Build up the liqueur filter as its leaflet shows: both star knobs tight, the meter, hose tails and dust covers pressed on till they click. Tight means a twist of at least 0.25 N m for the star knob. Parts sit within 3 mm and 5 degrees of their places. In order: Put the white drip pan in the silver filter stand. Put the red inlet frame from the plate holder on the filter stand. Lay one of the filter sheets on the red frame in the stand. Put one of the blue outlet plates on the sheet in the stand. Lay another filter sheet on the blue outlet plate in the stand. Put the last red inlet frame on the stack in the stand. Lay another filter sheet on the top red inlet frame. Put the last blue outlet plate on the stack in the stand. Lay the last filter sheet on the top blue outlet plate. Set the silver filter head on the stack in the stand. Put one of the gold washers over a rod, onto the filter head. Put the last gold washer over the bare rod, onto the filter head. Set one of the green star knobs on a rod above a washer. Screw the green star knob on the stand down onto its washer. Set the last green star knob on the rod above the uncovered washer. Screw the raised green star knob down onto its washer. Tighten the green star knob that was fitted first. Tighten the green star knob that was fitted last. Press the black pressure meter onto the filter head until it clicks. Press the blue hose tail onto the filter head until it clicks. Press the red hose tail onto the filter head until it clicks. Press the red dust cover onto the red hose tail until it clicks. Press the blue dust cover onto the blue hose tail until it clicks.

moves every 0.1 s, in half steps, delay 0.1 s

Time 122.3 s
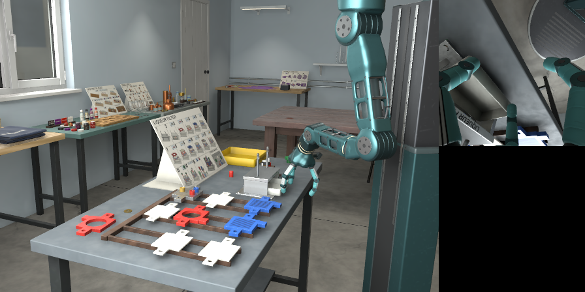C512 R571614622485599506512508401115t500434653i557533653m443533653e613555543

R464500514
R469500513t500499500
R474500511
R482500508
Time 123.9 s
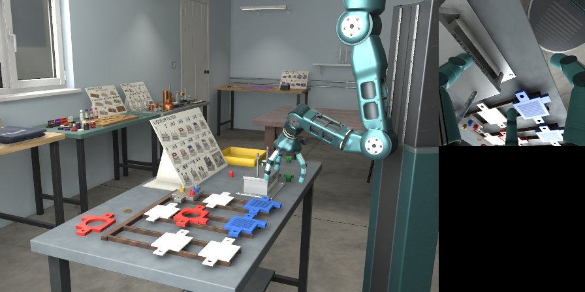C512 R555597606488599506513507401127t500428653i562536653m437536653e620556555

R422480401496500494500
R413488406496500494500
R404496411496498494500
R400502418496498494500
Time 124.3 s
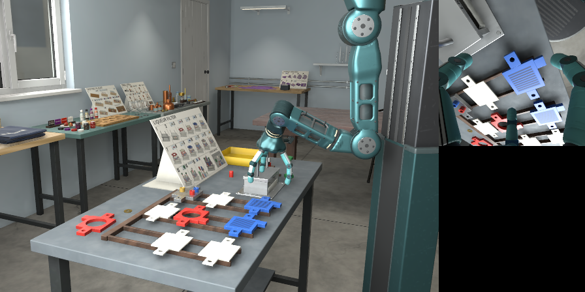C512 R538594587492600505513506401127t500428653i562536653m438536653e607559565

R395508425495498496500
R392512430495500496500
R392516437495500496500
R390518442497498497500
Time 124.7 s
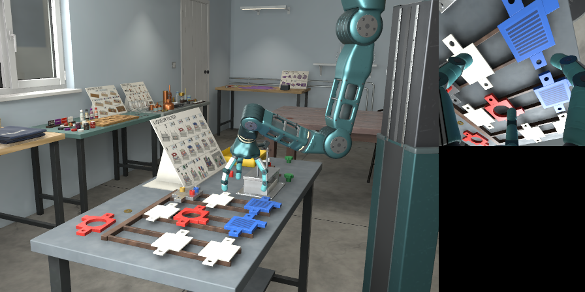C512 R515596572496600502514503401127t500428653i562536653m438536653e583557562

R387520443497498497500
R389520444497500497500
R397520450497500497500
R410518457
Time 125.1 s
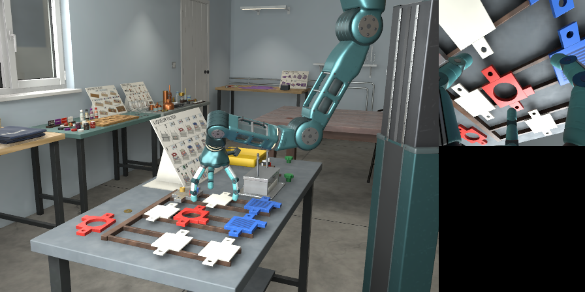C512 R493601560500600501514501401127t500428653i562536653m438536653e560547556

R434512467498498499500
R457508478
R480504490
hold
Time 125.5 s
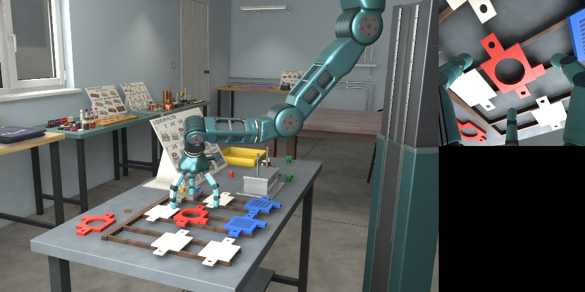C512 R482603555501600500515500401127t500428653i562536653m438536653e549539552

hold
hold
R500524500t500503500i499499499m502499500
R500546500t500508500i494497499m507496500
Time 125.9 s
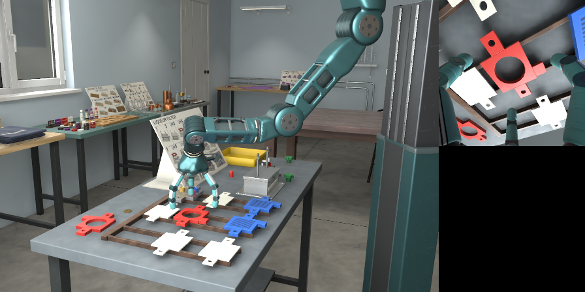C512 R482604555500600500515500401126t500428653i561535653m438536652e549539552

R500554500t500512500i491495500m510494500
R500546500t500510500i490494500m510494500
R501526498t500507500i489494500m510494500
Rt500504500i490494500m510494500
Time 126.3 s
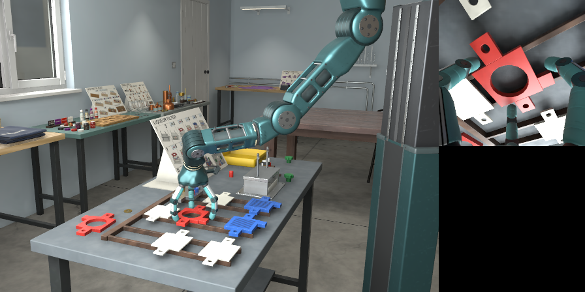C512 R482614555500600500515500401101t500441653i551529653m449529652e547537552

R500500500t500504500i490494500m510494500
Rt500498500i490494500m499500500
Rt500494500i490494500m498501500
Ri490494500
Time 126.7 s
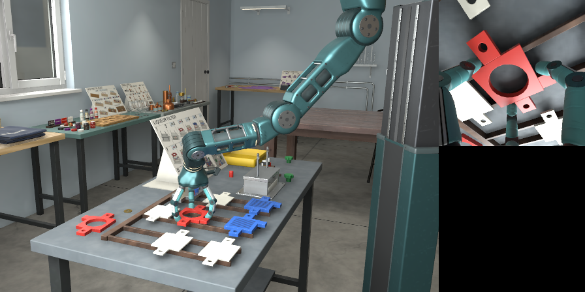C512 R482613555500600500515500401091t500439653i539522653m452528653e547537552

Ri490494500
Rt500508500i495497499m506497500
Rt500521499i484491494m520488497
Rt500531496i472484487m533481492
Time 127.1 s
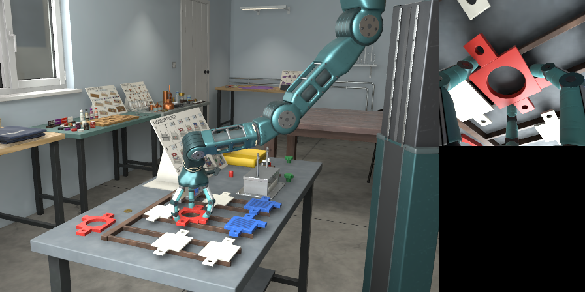C512 R482614555500600500515500401086t500442653i535520653m453527652e547537552

Rt500530495i467481484m536479489
Rm535480490
hold
Ri468482485
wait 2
R504472506
R511446515
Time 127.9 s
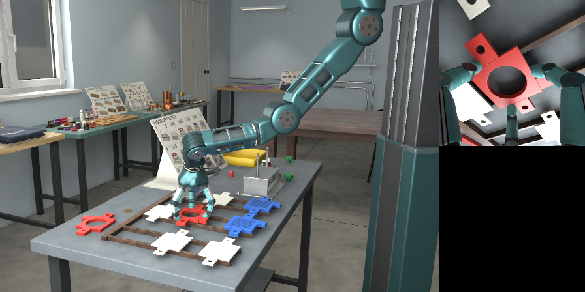C512 R482613555500600500515500401083t500444652i534520652m454526652e547537552

R535438542500502500500
R557444571
R571444590
R574442595
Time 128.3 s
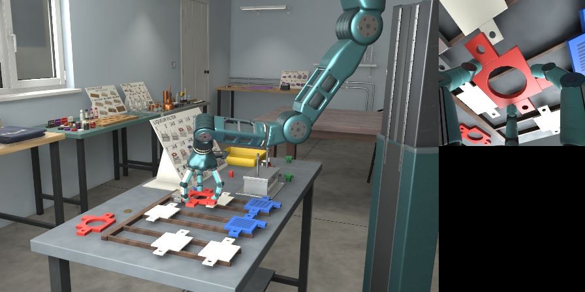C512 R493599568500600500514500401083t500444652i534520652m454526652e560548559

R574442595501502498500m535481490
R574442593m535481490
R576442594501502498500m535481490
R576442596m535482490
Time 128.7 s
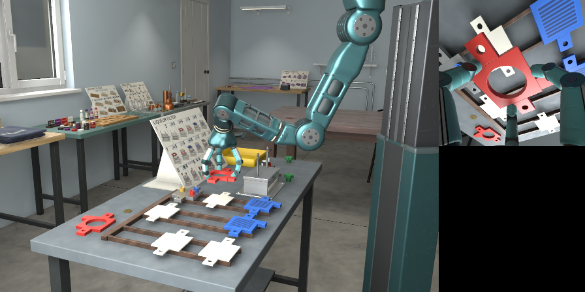C512 R508586587500600500513500401083t500444652i534520652m454526652e572553566

R577446598501502498500i468482486m535482490
R577452598i468482486m535482490
R580462600i468482486m536482490
R580470602501502498500i468482486m536482490
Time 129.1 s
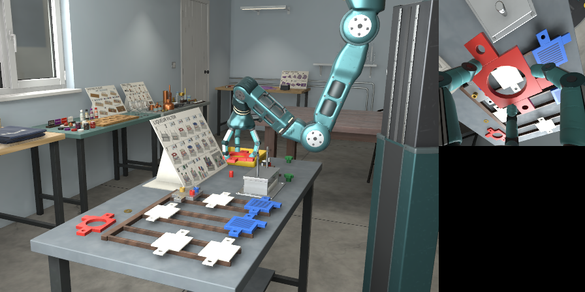C512 R524576608500600500513500401083t500444652i534520652m454526652e579555573

R581482602i468483486m536482490
R578494599503502499500i468483486m536482490
R567502584i468483486m536482490
R551506566i468483486m536482490
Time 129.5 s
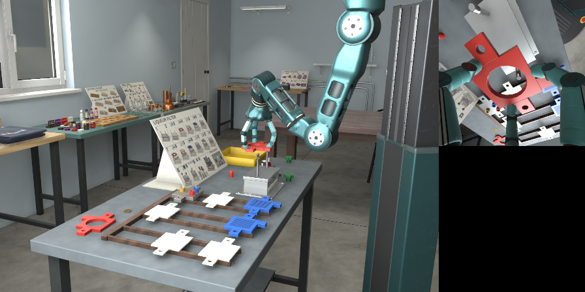C512 R541574628500600500511500401083t500444652i534520652m454526652e584556578

R530506538i468483486m536482490
Ri468483486m536483490
Ri468483486m536483490
Ri468483486m536483490
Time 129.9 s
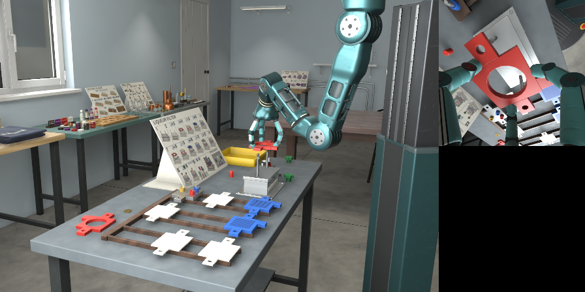C512 R545575633500600500511500401083t500444652i534520652m454526652e586556579

R500500500i468483486m536483490
R500504500i468483486m536483490
R500508500i468483486m536483490
R500510500502502501500i468483486m536483490
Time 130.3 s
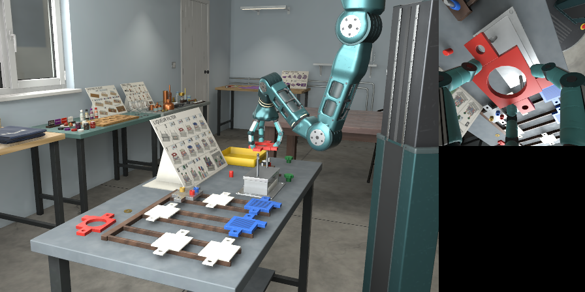C512 R544576633501600500511500401083t500444652i534520652m454526652e586556579

R500508500i468483486m536483490
R501508498i467483486m536483490
R501510498i467483486m536483490
R500510500i467483486m536484490
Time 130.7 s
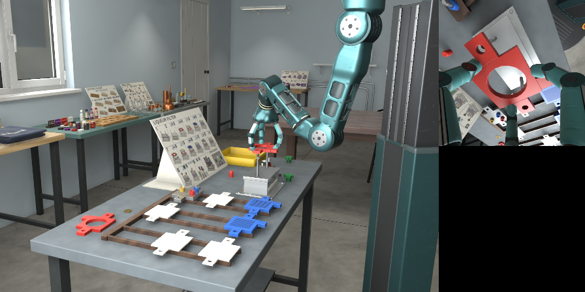C512 R544578633500600501510501401083t500444652i534520652m454526652e587556578

R500510500i467483486m537484490
R500510500i467483486m536484490
R500514500i467483485m536484490
Ri467483486m536484490
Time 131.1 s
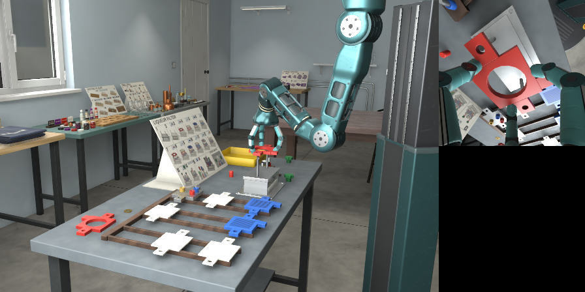C512 R545580633500600501510501401083t500444652i534520652m454526652e588557577

Ri467483486m537484490
Ri467483486m537484490
Ri467484486m537484490
Ri467484486m537484490
R500504500i467484486m537485490
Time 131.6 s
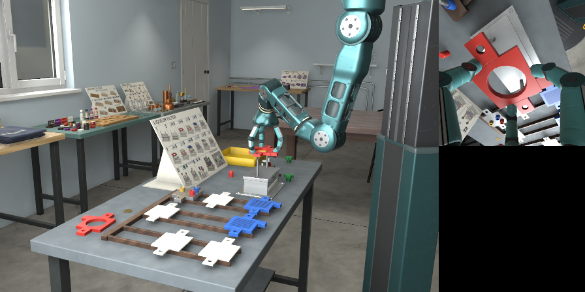C512 R545580633500600501510501401083t500444652i534520652m454526652e588557577

R502510501i467484486m537485490
R502512501i467484486m537485490
R500512500i467484486m537485490
R500512500i467484486m537485490
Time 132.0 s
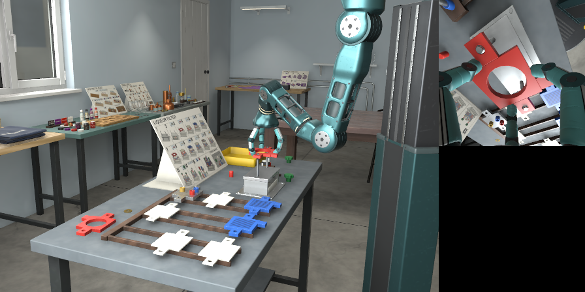C512 R545582633500600501510501401083t500444652i534520652m454526652e589557576

R500512500i467484486m537485490
Ri467484486m537485490
Ri467484485m537485490
Ri467484485m537485490
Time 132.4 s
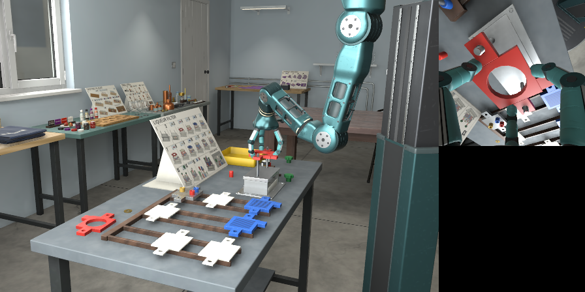C512 R545584633500600501510501401083t500444652i534520652m454526652e590557576

Ri467484485m537485490
Rt500527496i467484486m537485491
R501500498i467484486m537485491
R501498498i467484486m537485491
Ri467484486m537485490
